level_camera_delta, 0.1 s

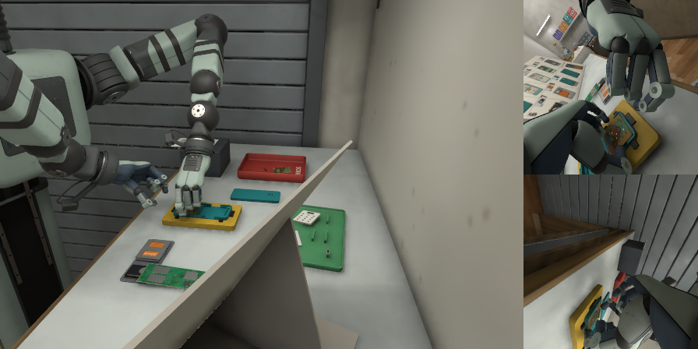R -204 332 614, 76 64 -12, 14 1 99, 28, tips 13 11 90, 13 67 92, 5 37 62, -8 34 55. L -150 357 614, 0 100 0, 14 0 99, 28, tips 13 -12 91, 13 -67 91, 5 -37 62, -9 -34 56. Base. Camera 376, 0 41 91, 100 -1 0

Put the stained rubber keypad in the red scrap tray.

R500500500500500500501t500500500i500500500m500500500r500500500 L500503500500500500501t500500500i500500500m500500500r500500500 B500500500
